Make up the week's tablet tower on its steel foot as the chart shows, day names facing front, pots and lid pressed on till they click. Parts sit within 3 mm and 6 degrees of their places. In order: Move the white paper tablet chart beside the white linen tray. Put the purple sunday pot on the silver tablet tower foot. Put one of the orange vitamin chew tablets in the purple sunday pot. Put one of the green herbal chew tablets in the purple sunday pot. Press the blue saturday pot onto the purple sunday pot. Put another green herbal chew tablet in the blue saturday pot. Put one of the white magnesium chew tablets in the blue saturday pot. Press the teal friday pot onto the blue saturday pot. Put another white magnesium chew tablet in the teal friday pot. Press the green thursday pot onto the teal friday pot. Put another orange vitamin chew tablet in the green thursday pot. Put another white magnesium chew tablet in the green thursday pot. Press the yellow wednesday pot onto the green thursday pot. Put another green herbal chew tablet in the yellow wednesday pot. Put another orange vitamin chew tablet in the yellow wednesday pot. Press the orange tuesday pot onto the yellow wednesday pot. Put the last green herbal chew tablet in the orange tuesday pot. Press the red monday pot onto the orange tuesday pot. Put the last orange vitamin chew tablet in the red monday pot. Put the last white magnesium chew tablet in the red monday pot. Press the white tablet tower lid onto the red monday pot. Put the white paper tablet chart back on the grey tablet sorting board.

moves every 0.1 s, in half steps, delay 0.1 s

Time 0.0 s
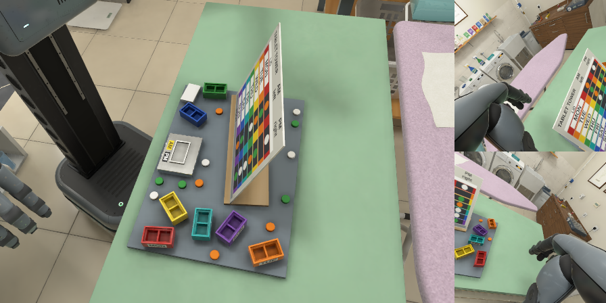C556 R423599306500600501582500443096t517487622i529606624m506607625r482607621e315549347 L515585410499600501418499558096t517513622i529394623m506393625r482393621e488583503

hold
R500496500 L500496500
R500484500e500484500 L500484500e500484500
R500468500e500466500 L500468500e500468500
R498454501e500456500 L498454501e500456500
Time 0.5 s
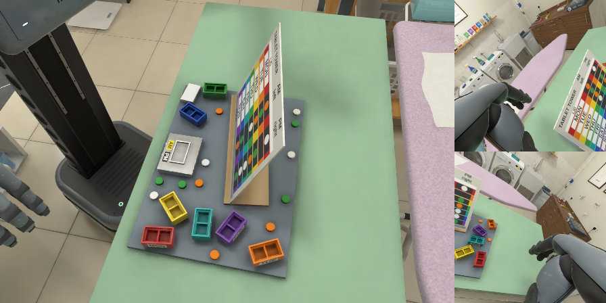C556 R423596306500600501582500443096t517487622i529606624m506607625r482607621e315548347 L515582410499600501418499558096t517513622i529394623m506393625r482393621e488581502

R498446501e500458500 L498446501e501452497
R500448500e500460500 L500448500e501454497
R500458500e499462498 L500458500e501460497
R500464500e500460500 L500464500e500462500
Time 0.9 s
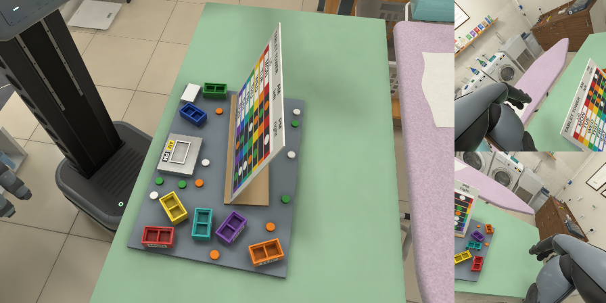C556 R422585306500600501582500443096t517487622i529606624m506607625r482607621e315538347 L515571410499600501418499558096t517513622i529394623m506393625r482393621e489571502

R500462500e500460500 L500462500e500460500
R500460500e500460500 L501460502e500460500
R500460500e500460500 L500460500e500460500
R500462500e500460500 L500462500e498462501
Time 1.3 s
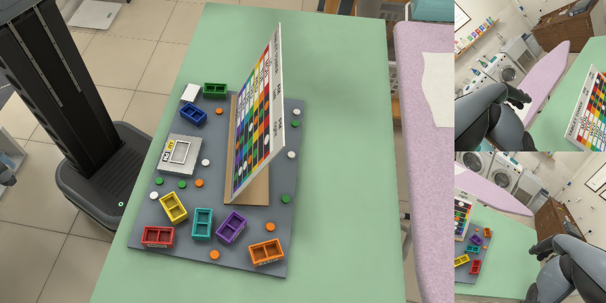C556 R422577306500600501582500443096t517487622i529606624m506607625r482607621e315530347 L515563410499600501418499558096t517513622i529394623m506393625r482393621e489563502

R500470500e500458500 L500470500e499464506
R500484500e500470500 L500484500e499476506
hold
hold
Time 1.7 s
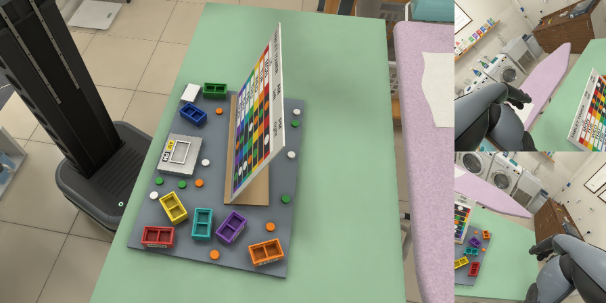C556 R422572306500600501582500443096t517487622i529606623m506607625r482607621e315522347 L515558410500600501418499558096t517513622i529394623m506393625r482393621e488555503

L500500500
R500498500
hold
B506500505
B517500515
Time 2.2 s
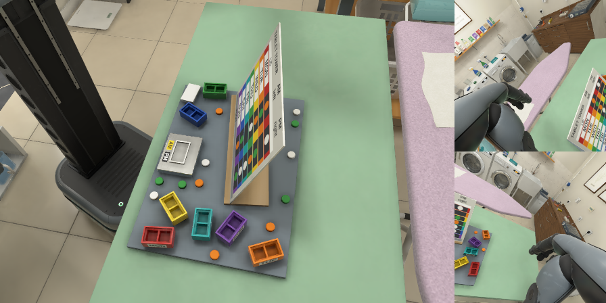C556 R422572306500600501582500443096t517487622i529606623m506607625r482607621e315522347 L515558410499600501418499558096t517513622i529394623m506393625r482393621e488556503

B526501524
R514506496 L514506496 B526501524
B515500513
hold
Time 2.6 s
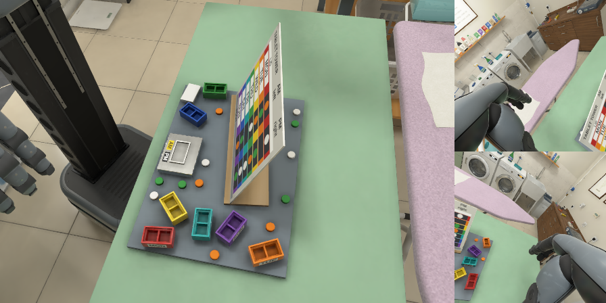C556 R439572304500600501585500448096t517487622i529606623m506607625r482607621e329522339 L525558413499600501415499553096t517513622i529394623m506393625r482393621e493555505

R479490508
L470486508
hold
hold
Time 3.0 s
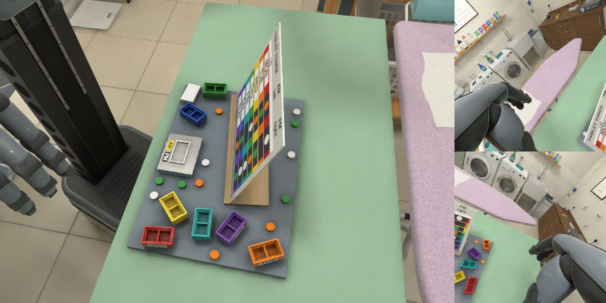C556 R439571304501600501585500448096t517487622i529606623m506607625r482607621e330522338 L524557414500600500415500553096t517513622i529394623m506393625r482393621e493555504

L519510493
hold
hold
hold
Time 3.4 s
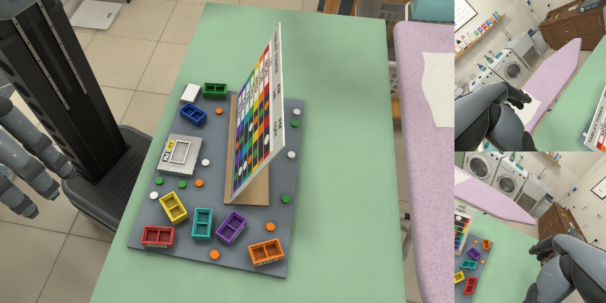C556 R441573303500600501585501448096t517487622i529606623m506607625r482607621e330522338 L527559413499600501415499553096t517513622i529394623m506393625r482393621e494556504

hold
Lr500501500
Lr502518501
Lr504547491
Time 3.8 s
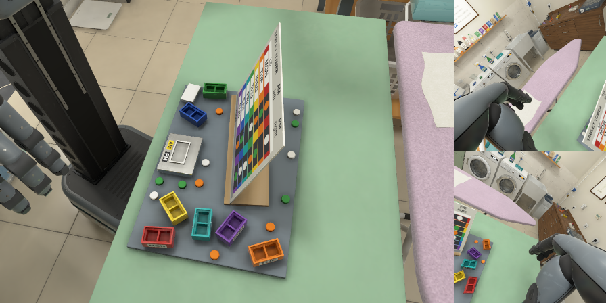C556 R439572304500600501585500448096t517487622i529606623m506607625r482607621e330522338 L525557413500600501415499553096t517513622i529394623m506393625r482393621e493556504

L498500501r505561462
Lr503544447
hold
hold
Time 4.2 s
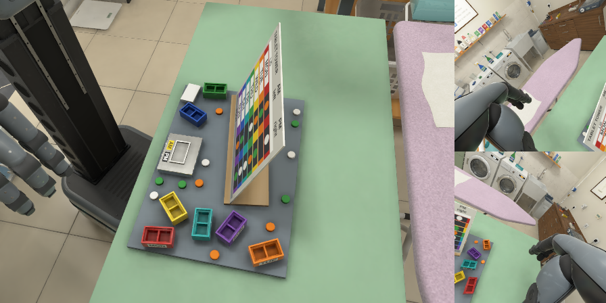C556 R440572304500600501585500448096t517487622i529606623m506607625r482607621e330522338 L525558413499600501415499553096t517513622i529394623m506393625r487458585e493556504

Lr500500495
L502502499t500498501i500502501m500502500
L497512488502498503500t500493502i499507501m500508500
L494526474505494509500t500489502i499511501m500512500
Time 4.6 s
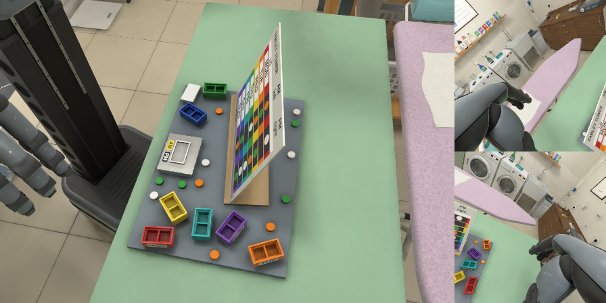C556 R440572304500600501585500448096t517487622i529606623m506607625r482607621e330522338 L526558413499600501415499553096t517513622i529394624m506393625r487460567e493556504

L491544454506488510500t500489501i499512500m500512500
L491560438505482509500t500488500i499511500m500512500
L489570430503476510500t500490500i499512500m500512500
L488572428503476510500t500490500i499512500m500512500
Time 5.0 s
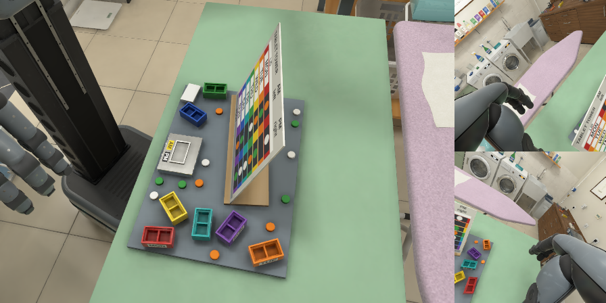C556 R440572304500600501585500448096t517487622i529606623m506607625r482607621e330522338 L524567404492600504411491545073t517499624i528409625m506408625r487460567e496558495

L487572431503476510500t500489500i499511500m500512500
L485572432503476510500t500490500i499512500m500512500
L484570430501476506500t500491500i499507500m500511500
L486570429500476504500t500491500i499506500m500505500
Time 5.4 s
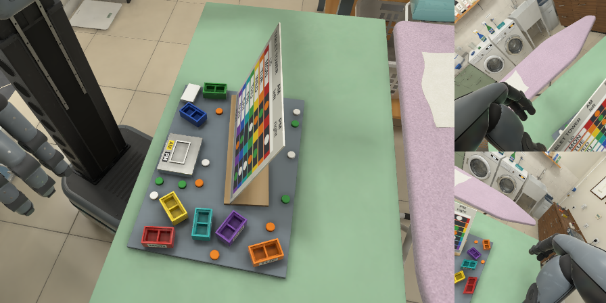C556 R440572304500600501585500448096t517487622i529606623m506607625r482607621e330522338 L521583389484599505405483527045t517486624i526424625m506424625r487460567e498564479

L486570434498476501500t500499499
L487566438499478498500t501487497i499510498m500507498r500499498
L489552451499484498500t500497500i500501500m500502500r500499500
L491534466500492500500t500491499i500504499m500504499r500500499e491508468
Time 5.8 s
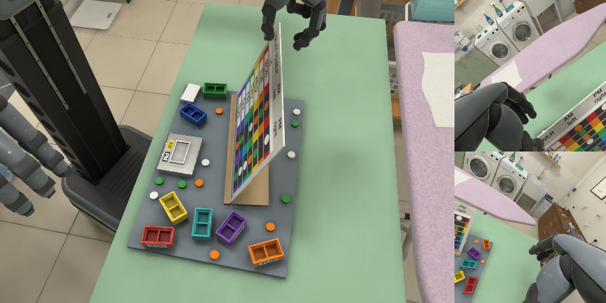C556 R440572304500600501585500448096t517487622i529606623m506607625r482607621e330522338 L518598374481598502402481510030t517478623i525432624m506431624r487460567e496569465

L495518484t499502501i500496501m500498501r500500501e496500486
L500506496
L500500500497500499500
Lm500499500
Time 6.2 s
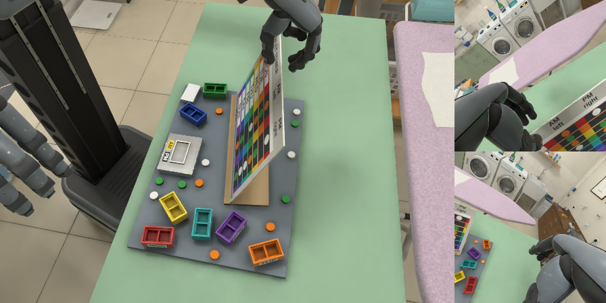C556 R440572304500600501585500448096t517487622i529606623m506607625r482607621e330522338 L517603369481598502402481506025t517474623i525432625m506432624r487460567e494570460

hold
hold
Rr500499500
Rr502482501
Rr504452490
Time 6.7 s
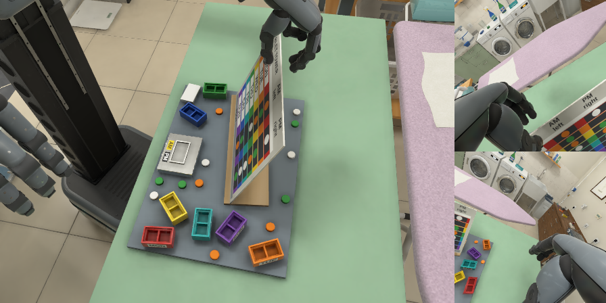C556 R440572304500600501585500448096t517487622i529606623m506607625r482607621e330522338 L517603369482598501402482506028t517475623i526431625m506431624r487459567e494570460

Rr505439462
Rr503458451
Rr501484464
Rr500497482
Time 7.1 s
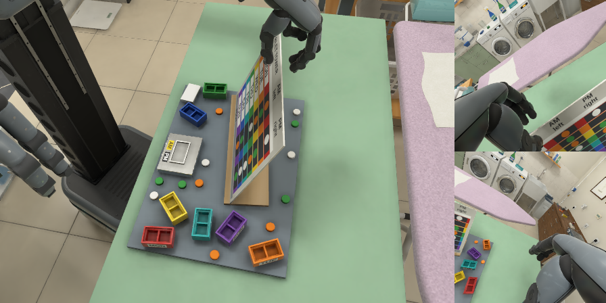C556 R440572304500600501585500448096t517487622i529606623m506607625r487542586e330522338 L517603369482598501402482506028t517475623i526431625m506431624r487459567e494570460

Rr500500492
Rt500502501i500498501m500498500r500500495 Lt500498500i500503500m500502500
Rt500507502i499493501m500492500 L502512496501504506500t500495500i499506500m500505500
Rt500511502i499489501m500488500 L503528489502510511500t500495500
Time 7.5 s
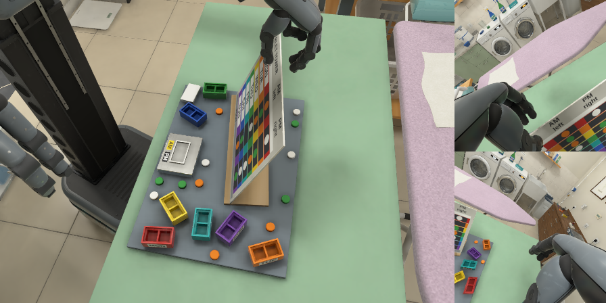C556 R440572304500600501585500448096t517488622i529606624m506607625r487541568e330522338 L517603369482598501402482506027t517475624i525431625m506432624r487459567e494570460

Rt500508501i499489500m500488500 L497544490502508515500t500496500i499506500m500505500
Rt500505500i500496500m500495500 L488554495502504515500t500496500i499506500m500505500
Rt500503500i500497500m500496500 L483552498500500512500t500496500i499506500m500505500
Rt500504500m500498500 L485542502t500496500i499507500m500505500
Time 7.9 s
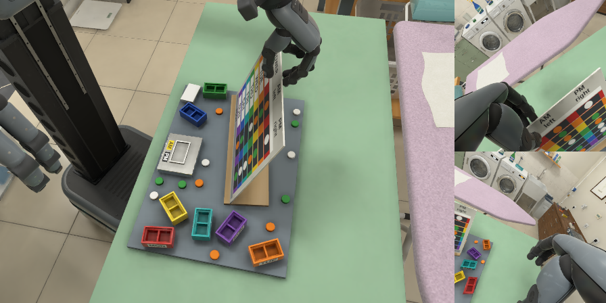C556 R440572304500600501585500448079t517498624i528593625m506594625r487540567e330522338 L515611368472596504405472511014t517469624i525439625m506438625r487459567e493574459

Rt500506501i500496500m500496500r500500499 L489524502t500496500i500501499m500505500
Rt500500499i500499500m500499500r500500499 L494510501t500496500m500505500
Rt500503500i500498500m500498500 Lt500496500m500505500
Rt500499499i500501500m500501500r500500501 Lt500495500m500505500
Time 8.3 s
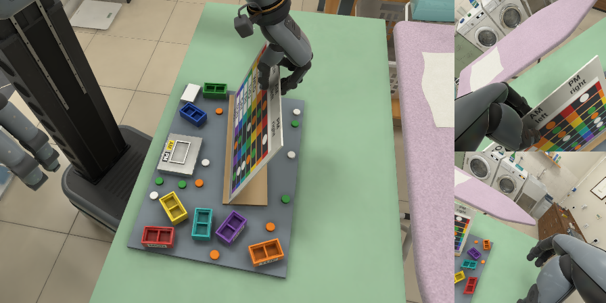C556 R440572304500600501585500448071t517503624i528590625m506590625r487540566e330522338 L513617368470595503405470511004t517464624i524443624m506444625r487459566e493577460

Lt500495500m500500499
R502502499 Lt500496499i500501500m500504498
R509514504500504500500 L496504500t502482492i499508497m500511494r500500499
R520528507500508500500 L493502500501500497500t504470485i499515494m500517491r500500497
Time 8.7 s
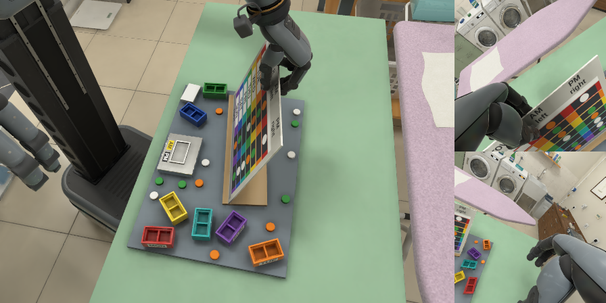C556 R440572304500600501585500448072t517502623i528591625m506591625r487540567e330522338 L513617368470595503405470511001t517461624i525442624m506445625r487459566e493577460

R526536508500514500500 L490498499499500494500t505465481i499516493m500519489
R526538508500518500500 L488496500498500492500m500519488r500500497
R522536506500522500500e522610431 L485492502498500489500r500500497
R519534505499524498500e529634432 L483492503500500488500
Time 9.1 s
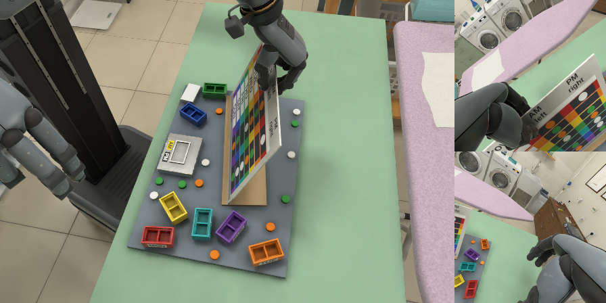C556 R445579306500600501580501440073t517502623i528591625m506591625r487540567e334530331 L511617368473596503404473511000t516459623i524445623m506446625r487459563e493577460

R527544507499530498500 L479490501499500487500r500500497
R542564512500542500500 L478488502497500483500e503494505
R556576520498552501500 L483484507498500485500e505488509
R560580523498556501500e611582476 L496472514499500491500r500499498
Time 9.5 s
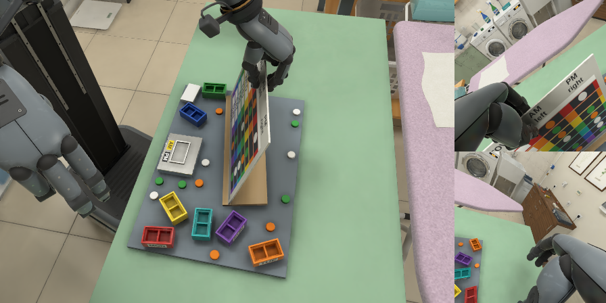C556 R451589307501600502563501422073t517502623i528591625m506591625r487540567e344557318 L507615368484599502402484512000t516459623i524445623m506447625r487459559e493577462

R558580524498556501500e608568490 L514464531501502497500
R554580521498554501500 L529458557500510500500
R553580522498554501500 L539464579500520500500m500519489r500499499
R554578524498554501500 L547470591500534500500
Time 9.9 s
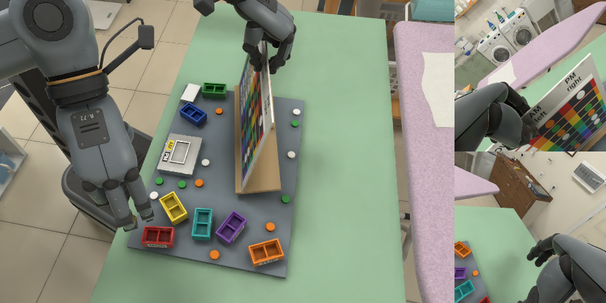C556 R463607311500600501526501403073t517502623i528591625m506591625r487540567e368573315 L510609375488599502402488515000t516459623i524445624m506447624r487458557e495574469

R555580523498554501500e601540529 L550480596500542500500
R556580520499554498500e596512529 L550486596501544502500
R555578519499554498500e595494532 L549490594503544501500
R552578518500554500500e595488539 L546492594502544499500
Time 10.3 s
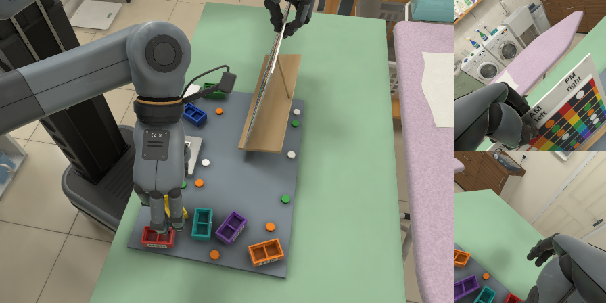C556 R476624316500600500485500401073t517502623i528591625m506591625r487540567e390582321 L520604395489599505410488542000t516459623i524445624m506447625r486457557e496571493

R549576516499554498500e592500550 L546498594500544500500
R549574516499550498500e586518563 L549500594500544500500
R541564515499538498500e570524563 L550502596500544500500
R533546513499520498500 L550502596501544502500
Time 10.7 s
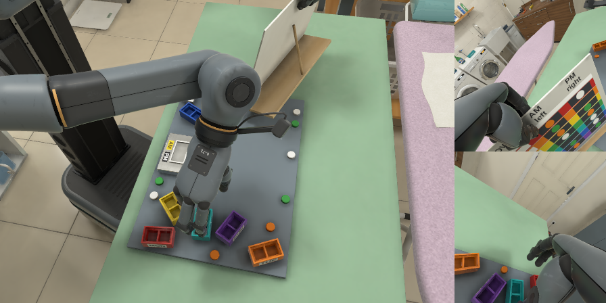C556 R487641320500600500447500415073t517502623i528591625m506591625r487540567e410583332 L531604416492599508429488569000t516459623i524445624m506447625r486457557e489566515

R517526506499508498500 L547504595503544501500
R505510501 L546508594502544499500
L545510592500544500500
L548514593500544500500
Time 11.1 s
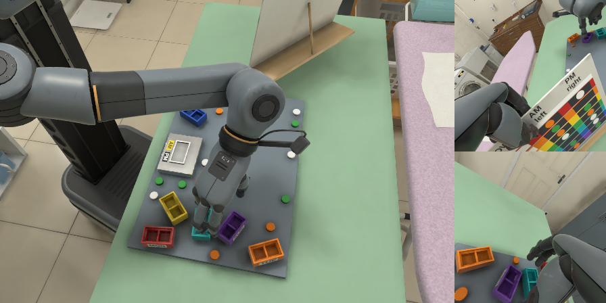C556 R492648322500600499439499421073t517502623i528591625m506591625r487540567e417585340 L542605437495599511455488589000t516459623i524445624m506447625r486457557e482560526

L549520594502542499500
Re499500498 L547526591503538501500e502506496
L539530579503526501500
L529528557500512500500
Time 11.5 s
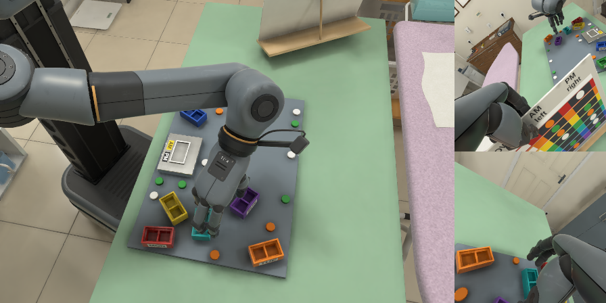C556 R492648322500600499439500421073t517502623i528591625m506591625r487540567e417585339 L552610457498599512484488598000t516459623i524445624m506447625r486457557e480561527

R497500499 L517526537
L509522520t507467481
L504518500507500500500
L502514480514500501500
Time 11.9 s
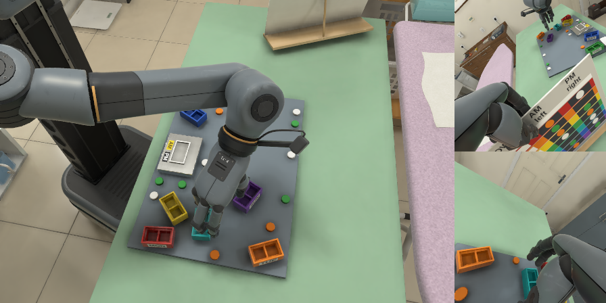C556 R491648322500600499439500421073t517502623i528591625m506591625r487540567e417585339 L557616466499599511489489599000t517459623i524445624m506447625r486457557e481563527

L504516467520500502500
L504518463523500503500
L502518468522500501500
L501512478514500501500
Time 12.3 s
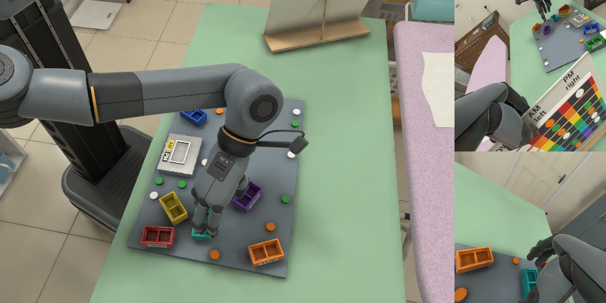C556 R491648322500600499439500421073t517502623i528591625m506591625r487540567e417585339 L558618461497597524490476597000t517459623i524444624m506447625r486457557e485566520

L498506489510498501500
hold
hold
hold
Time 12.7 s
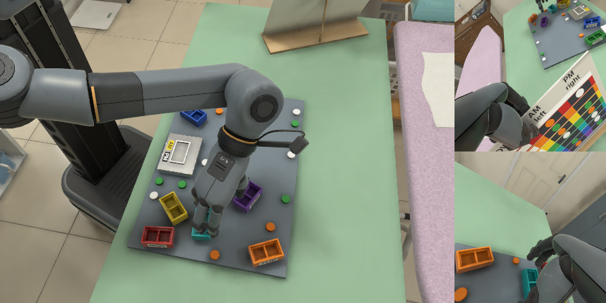C556 R491648322500600499439500421073t517502623i528591625m506591625r487540567e417585339 L559620458496595531489469594000t517459623i524445624m506447625r486457557e488567516

hold
R511502515503500501500 L498500501t502483493i499508497m500510495
R524506532 L499498503t500499500i500501500m500501500
R540512553500498500500 L501498502t500501500i500499500m500499500
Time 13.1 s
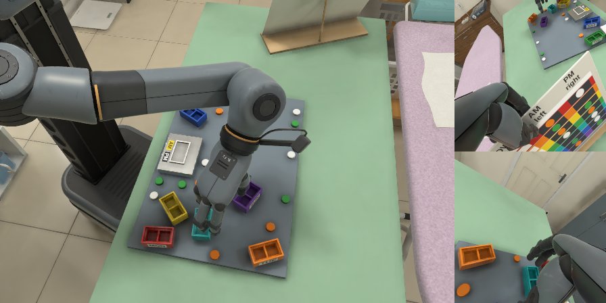C556 R493648324500600501439501421073t517502623i528591625m506591625r487540567e418585340 L558620458496595531489469594000t517459623i524444624m506447625r486457557e488567516

R546514563 L501498502t500501500i500498500m500498500
R540512556500498500500 Lt500501499i500498499m500498499
R527506538500498500500 Lt500502499i500498499m500498499
R513504518 L499492498497500499500t500509500i501490500m500489499r500501504
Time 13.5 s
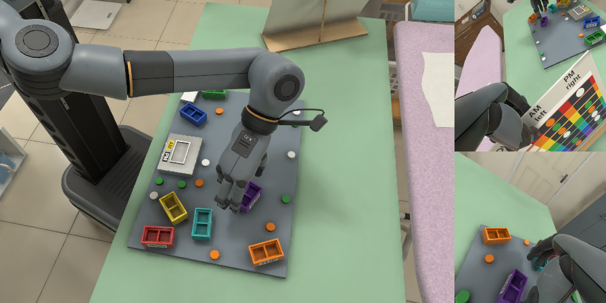C556 R502651335499600501440500420073t517502623i528591625m506591625r487540567e427586353 L559619458496595531489469594002t517462623i525442623m506444625r486457557e488567516

L499482494496500500500t500515501i502482501m500485500r500502506
L500464488488500500500t500518501i502480501m500483500r500502507
L501448486480500498500t500516501i501485501m500486501r500501505
L501440486475500496500i501494500m500491500r500500504
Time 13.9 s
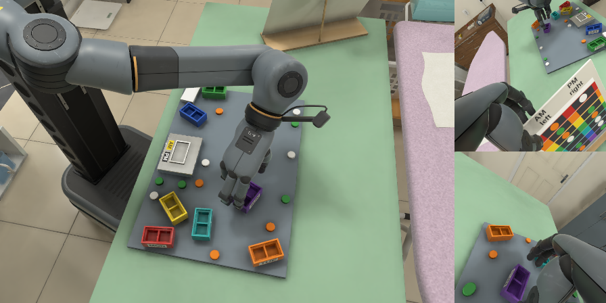C556 R503651337500600500440500420073t517502623i528591625m506591625r487540567e429586356 L559614456497597525489475596037t517478624i526422624m506427624r487460564e487566517

L501442486475500496500i500501500
L496454481482500497500i500502500
R500500500 L488470472490500499500
L472492449494500501500e500496500
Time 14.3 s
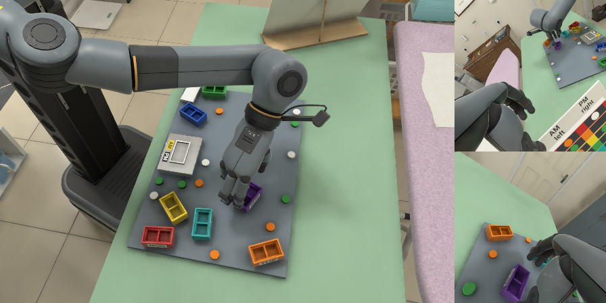C556 R503651337500600500440500420073t517502623i528591625m506591625r487540567e429586356 L558603452499600510489490599048t517485624i527420625m506420624r487460566e486564520

L456512429496500500500e500502500
L444528424495500499500e498510504
L436540426495500499500e493516509
L432548436493500500500e493516509
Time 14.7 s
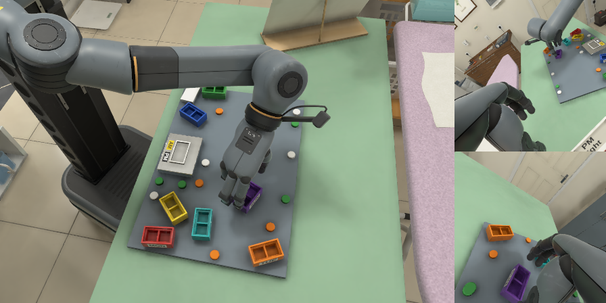C556 R503651337500600501440500420073t517502623i528591625m506591625r487540567e429586356 L548607437499600506489494599049t517486624i527420625m506420624r487460566e486564520

L431552441493500500500e493514509
L427554448495500499500
L423556452495500499500
L421560461496500500500
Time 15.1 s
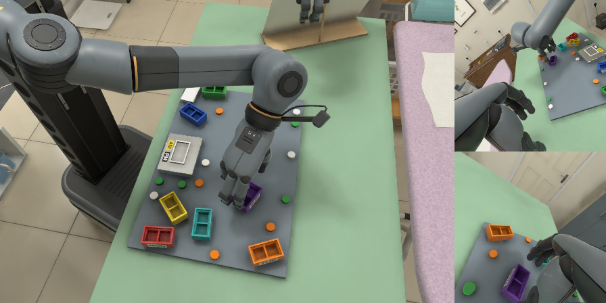C556 R503651337500600500440500420073t517502623i528591625m506591625r487540567e429586356 L533618424500600502489498599049t517486624i527420625m506420624r487460566e484567522

L421562465496500500500
L421564472
L420566478
L423566483
